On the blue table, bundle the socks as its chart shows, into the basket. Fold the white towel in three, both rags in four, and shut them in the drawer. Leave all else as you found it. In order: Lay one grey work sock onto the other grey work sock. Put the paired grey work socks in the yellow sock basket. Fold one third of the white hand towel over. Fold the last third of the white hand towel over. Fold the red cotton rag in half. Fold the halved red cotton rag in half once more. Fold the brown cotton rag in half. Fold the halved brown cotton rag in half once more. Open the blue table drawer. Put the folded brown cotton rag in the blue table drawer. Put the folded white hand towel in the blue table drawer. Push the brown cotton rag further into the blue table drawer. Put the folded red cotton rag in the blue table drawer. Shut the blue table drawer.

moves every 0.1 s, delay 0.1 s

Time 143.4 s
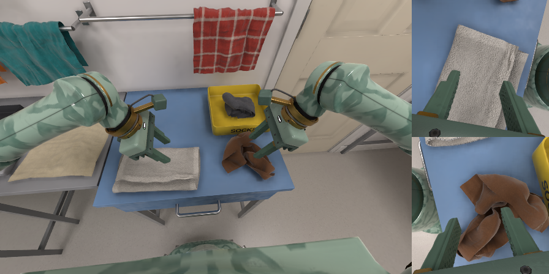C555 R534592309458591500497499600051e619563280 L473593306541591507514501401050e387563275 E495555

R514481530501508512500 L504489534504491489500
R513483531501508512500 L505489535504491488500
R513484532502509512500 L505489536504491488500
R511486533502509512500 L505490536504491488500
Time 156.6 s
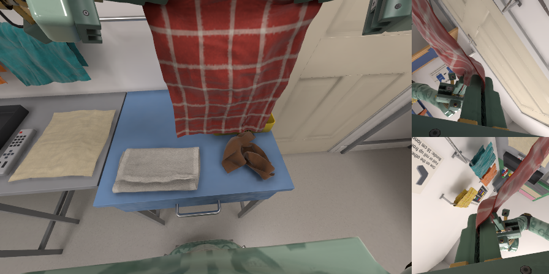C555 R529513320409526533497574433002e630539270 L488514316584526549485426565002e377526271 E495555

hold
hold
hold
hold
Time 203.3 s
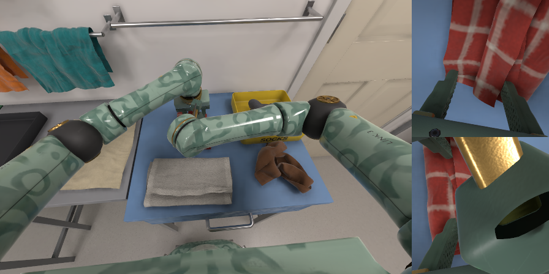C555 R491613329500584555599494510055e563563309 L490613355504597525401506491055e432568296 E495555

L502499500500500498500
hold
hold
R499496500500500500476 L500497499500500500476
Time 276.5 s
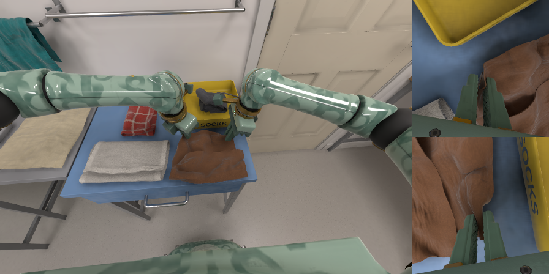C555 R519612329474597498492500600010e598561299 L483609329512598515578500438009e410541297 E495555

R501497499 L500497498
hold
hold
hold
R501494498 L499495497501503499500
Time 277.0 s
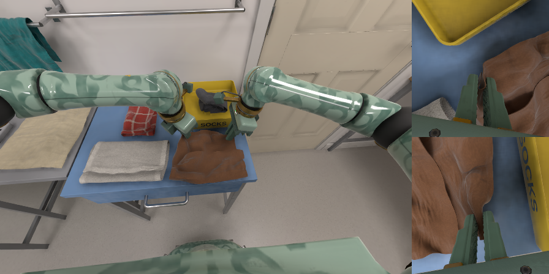C555 R519611329474597498492500600010e599560299 L483608329513598516577500436009e408540297 E495555

R502488495 L499489494501505499500
R503481493 L499483490501508498500
R504477491 L498479488501510498500
R505474490 L498476487502511498500
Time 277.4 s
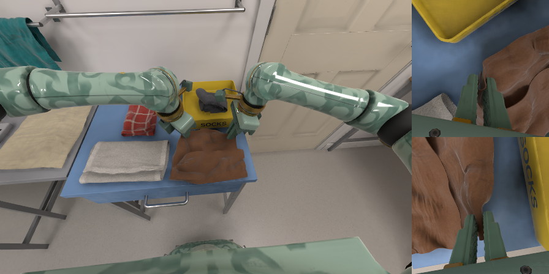C555 R520606327474597498492500600010e600558299 L482605326515597516572500431009e406539296 E495555

R505472490 L498473487502512498500
R505471491 L498472487502513498500
R504470492 L498472488502513498500
R503470493 L499473490501512498500
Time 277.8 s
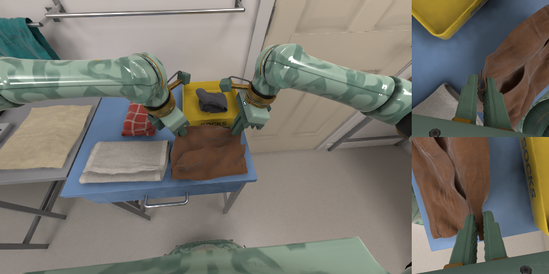C555 R522595324474596498492500600010e603551299 L481594321521596516559500420009e400534293 E495555

R503470495500499499500 L500472493501512498500
R502471497 L499471496501511498500
R502470499 L499471497501510498500
R501470499 L499471498501509498495
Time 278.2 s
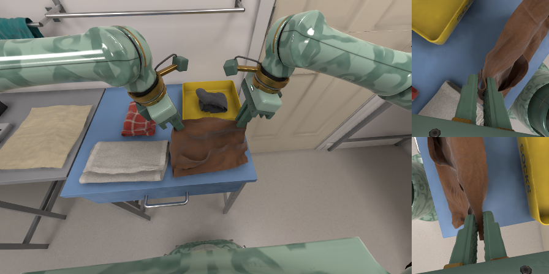C555 R523582322474597498491500600010e604543300 L481582318527595513545500411009e397529290 E495555

R501470499500500499500 L500471498501508498495
R501470499 L499470499500507499500
R501470500500500499500 L499470499500507499500
R502470500500500498500 L499470499500507499500
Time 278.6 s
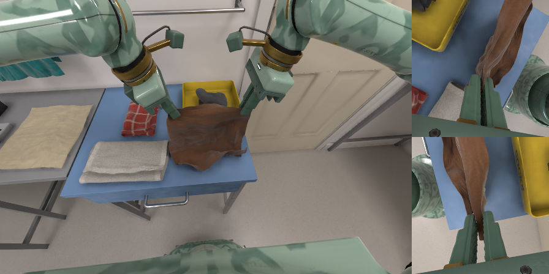C555 R524570322475597498491500600010e604534301 L481570318531594511534500406003e395524289 E495555

R502470499 L499470499500507499500
R501469499 L499469500500506499500
R501469499500500499500e494482501 L499469499501507499500
R501469499 L499469499501507499500
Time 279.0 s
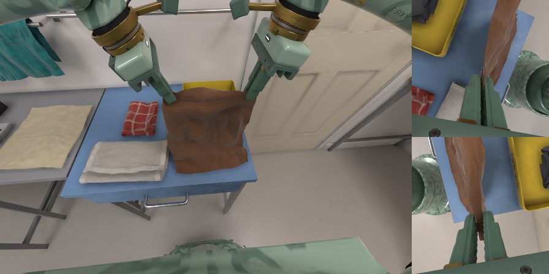C555 R524557322477597498491500600010e602525301 L480557318534594508524499403003e396518288 E495555

R501470500500500498500 L499469500500507499500
R502471500 L500470500500506499500
R502473499 L500473500500506499500
R501478499 L499478499500505499500
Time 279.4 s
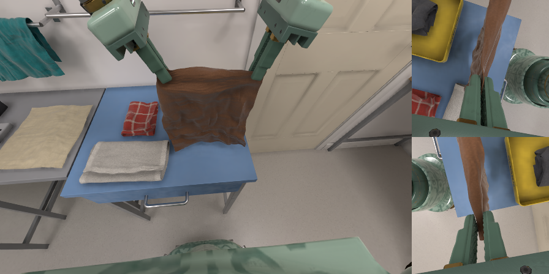C555 R524545322478598498491500600010e600517301 L480545318536593505514500401003e397513287 E495555

R501484500500500499500 L499484500500503500500
R501492500 L499491500
R501497500
hold
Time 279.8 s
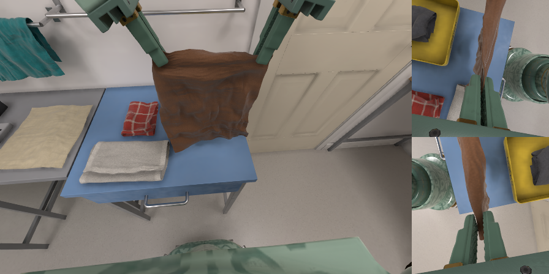C555 R524538322479598498491500600010e599512300 L480537318538593503509500400003e398510286 E495555

hold
hold
R503501500 L497500500
R505501500 L495500500
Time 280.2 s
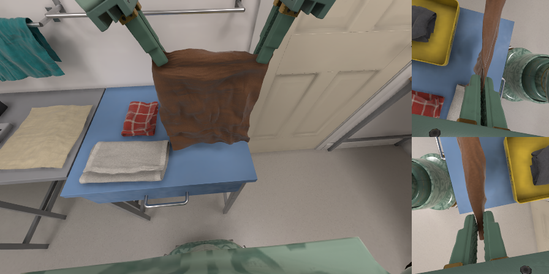C555 R524537322479598498491500600010e599512300 L480537318538593503509500400003e398510286 E495555

hold
L496501500500500501500
hold
hold
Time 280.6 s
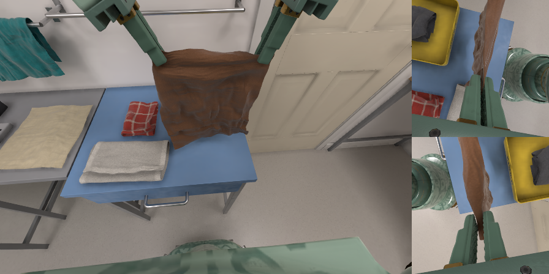C555 R525538321478598498491500600010e599512300 L480537318538592503509500400003e397510286 E495555

hold
hold
hold
R503500501
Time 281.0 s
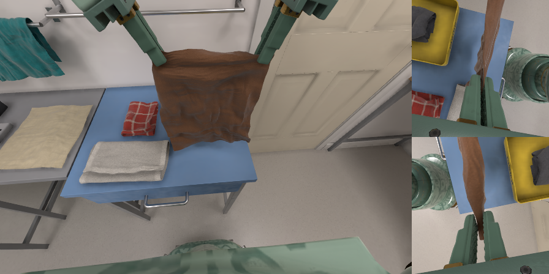C555 R525538321478598498491500600010e599512300 L480537318538592503509500400003e397510286 E495555

hold
hold
hold
hold
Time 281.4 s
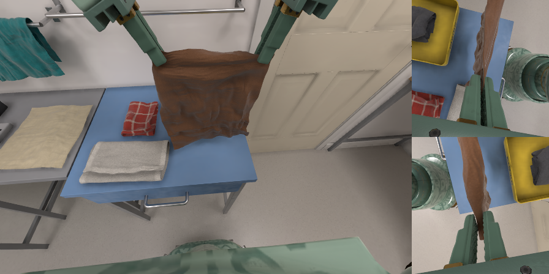C555 R525538322478598498491501600010e599512300 L480537318538592503509500400003e397510286 E495555

hold
hold
hold
hold
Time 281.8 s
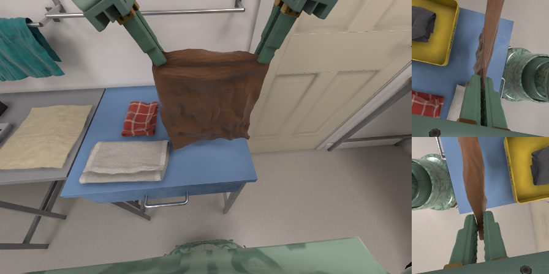C555 R525538322478598498491501600010e599512300 L480537318538592503509499400003e397510286 E495555

hold
hold
hold
hold
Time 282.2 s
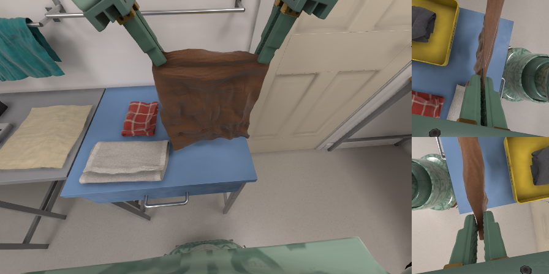C555 R525538322478598498491500600010e599512300 L480537318538592503509500400003e397510286 E495555

hold
hold
hold
hold
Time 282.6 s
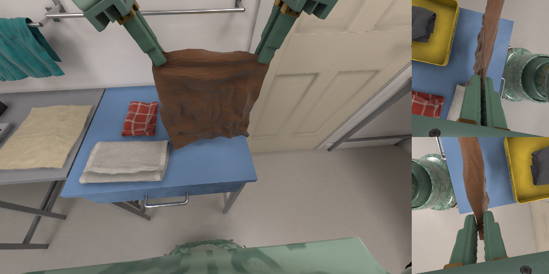C555 R525538322478598498491500600010e599512300 L480537318538592503509499400003e397510286 E495555

hold
hold
hold
R503501496 L498501495
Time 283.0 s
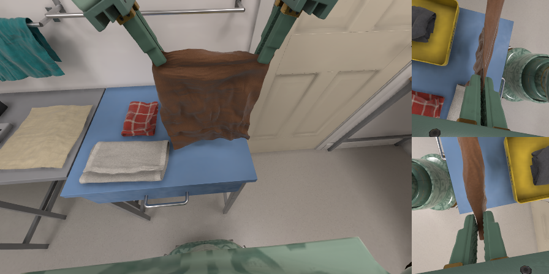C555 R525538322478598498491500600010e599512300 L480537318538592503509499400003e397510286 E495555

R504502490 L499502490
R504502484 L501502484
R504503481501500500500 L502503481
R504505479 L502505480
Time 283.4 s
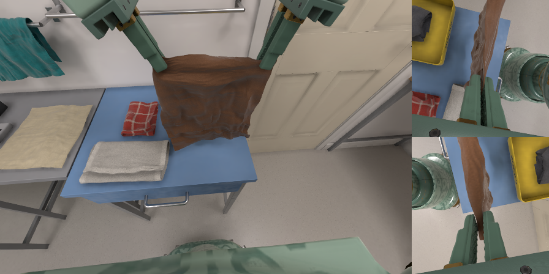C555 R525538317478598498491500600010e601512299 L481538313538592503509500400003e397510285 E495555

R503508479500500501500 L502507480
R503509482499500501500 L502509482
R502510485 L502510485
R501510490499500501500 L502510489
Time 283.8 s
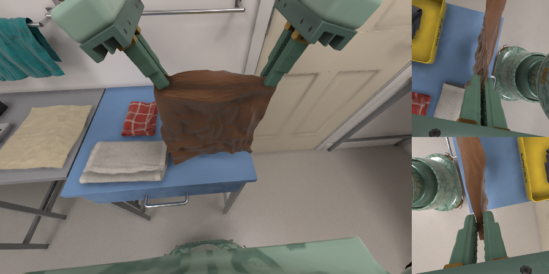C555 R526541309477597498491500600010e605513296 L482541305538593503509500400003e395509284 E495555

R501511493 L501511493500500500500
R501513497 L500514497
R500515499 L500516499
R500517500 L500518500
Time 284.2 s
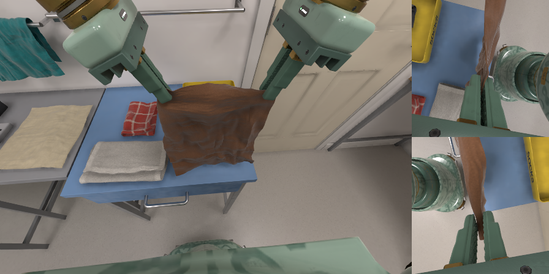C555 R526546307476597498491500600010e607516296 L483546303538593503509500400003e394512284 E495555

R500519499 L499519500
R500520499 L499520499
R500520500 L500520499
R500519500 L500519500
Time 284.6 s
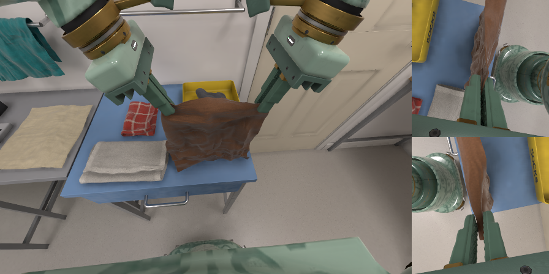C555 R526554307476597498491500600010e608521296 L482554303538593503509500400003e393517285 E495555

R501517501 L500517501499500500500
R500515503499500500500 L499516503498500500500
R500514506498500500500 L499514506
R499514509497500500500 L498514510498500500500
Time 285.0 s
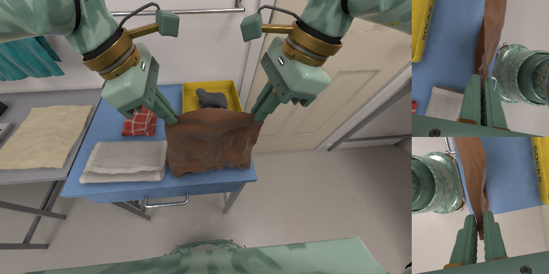C555 R526562308476597496491501600010e608526297 L482562304538593502509498400003e392522286 E495555

R499513511498500500500 L499513512498500500500
R499513513498500499500 L498513513498500500500
R499512515 L498513514498499500500
R499512516498500500500 L498513515498500500500
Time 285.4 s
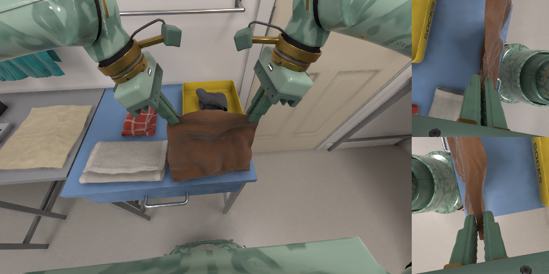C555 R526568313477597493491505599010e607530298 L482567309538592499509495400003e393526287 E495555

R499513515498500500500 L498513515498500500500
R499513515498500500500 L499512515498500500500
R499512514 L499512514
R499512513e496512503 L498513513
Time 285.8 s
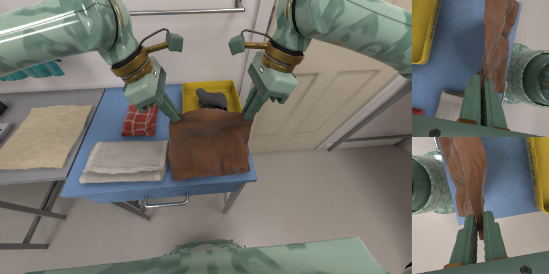C555 R525574320476597490491509599010e604535300 L481573316538592496509492401003e395532289 E495555

R499513512e495513503 L498514512
R499513512 L498513512
R499512513 L498513512
R499513512 L499513512
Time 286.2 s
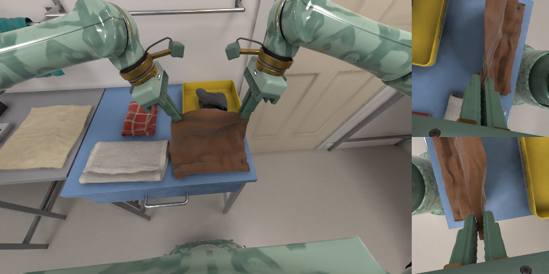C555 R525579325476597490491508599010e603539301 L481578321538592496509492401003e396535290 E495555

R499513512 L499513512
R499513512 L498513512
R499512513 L498513512
R499512512 L499512511
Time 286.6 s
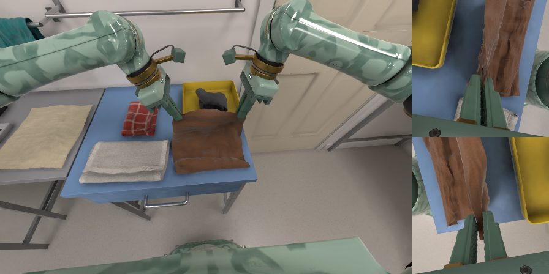C555 R524585331477597490491509599010e600543303 L480585327538592496509492401003e398539291 E495555

R500511510 L499511511
R500508508 L499509509
R499506506 L499506506
L499502502500500501500
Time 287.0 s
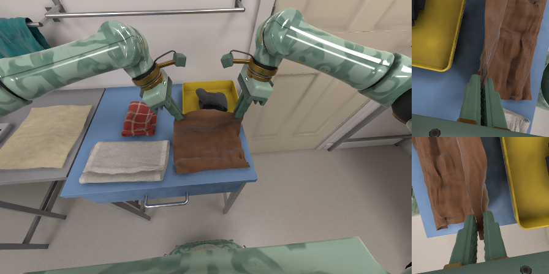C555 R524589334477597490491508599010e598546303 L480589331539592496509492401003e399542292 E495555

hold
hold
hold
hold
R501503499501500500500 L500503499501500500500
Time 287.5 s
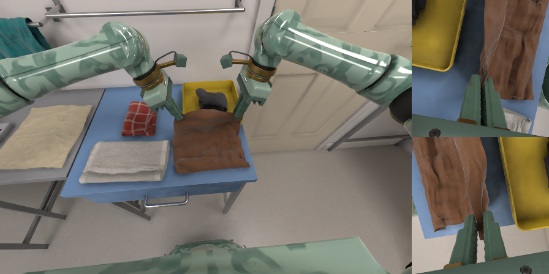C555 R524589335477597490491508599010e598546303 L480589331538592496509492401003e400542292 E495555

R501506498502500500500 L501506498502500500500
R502510497504500500500 L501510497504500500500
R502513496505500500500 L501513496505500501500
R501514494506500501500 L501514494506500501500
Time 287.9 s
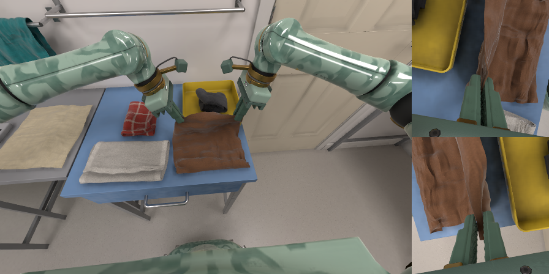C555 R524593334476597495491503600010e600549302 L480593330538593500509497400003e399544291 E495555

R502513492506500501500 L501513492507500501500
R502511490507500501500 L500512490507500500500
R501510489507501500500 L501510489507500500500
R501510487507500500500 L501510487506499501500
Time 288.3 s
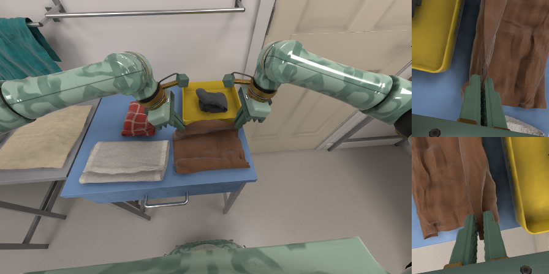C555 R525598331475597503491495599010e603552299 L481598327537592508509505401003e397547289 E495555

R502509486507500500500 L501509486506500501500
R502509486506500501500 L501509485507500501500
R501509486506500501500 L501509486507500501500
R501510486507500501500 L501510486507500501500
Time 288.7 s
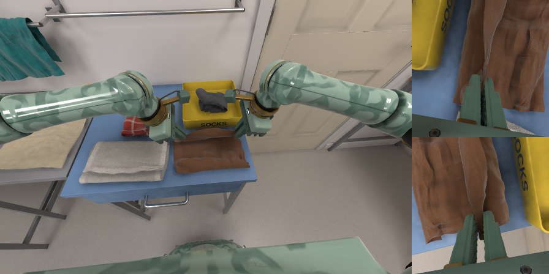C555 R525602325474596512491485599010e607555295 L481602321536592517509515402003e394550287 E495555

R502510486506500500500 L501511486506500501500
R502510486506500500500 L501510487506500501500
R501511487506500500500 L500510488505500501500
R501511487505500501500 L500511488505500501500
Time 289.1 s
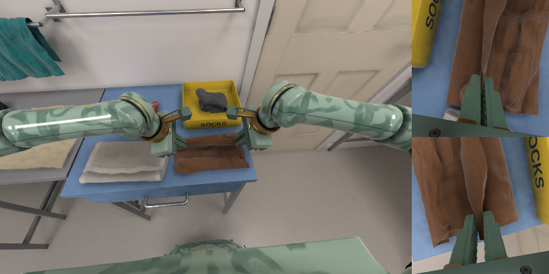C555 R526607320474594521491476597010e610559291 L482606316535590525509524403003e393554285 E495555

R501510488505500501500 L501511488505500500500
R502510489505500500500 L501511488505500500500
R501510490505500500500 L500510489505500501500
R501508491504500500500 L500508491504500501500
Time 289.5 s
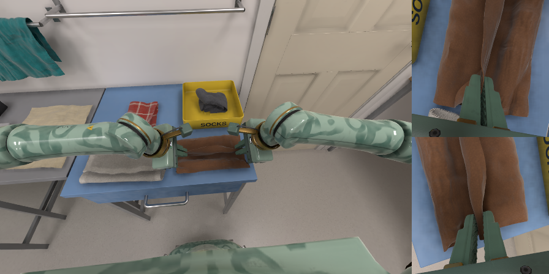C555 R526611315473592528492469595010e612563287 L482611311535588532509531405003e392559282 E495555

R501505493 L500505494503500501500
R501503497501500500500 L500503496
hold
hold
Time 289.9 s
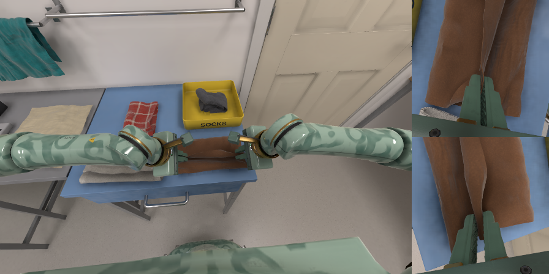C555 R526613313473591531491466594010e613565285 L483613309534587535508534406003e392562281 E495555

L500499500
R500499499500500500510 L500499500500500500513
R500499498497500500506 L500500499498500500500
R501499496494500499507 L500500497494500499512
R501500494491500499500 L501499494491500499500
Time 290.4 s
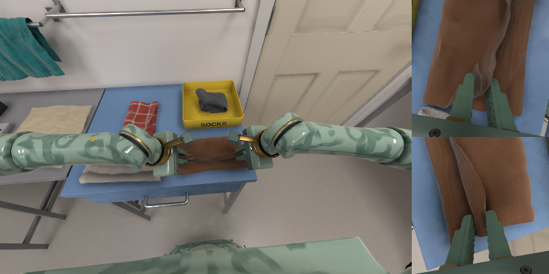C555 R526613312473592528492468594016e613565285 L483613309535588533508532406026e392561281 E495555

R501501491488500499506 L501500491488500499504
R501501487487500499500 L501501487487500499500
R501500484487500499500 L502500484487500499500
R501500482489500499500 L502500482489500499500
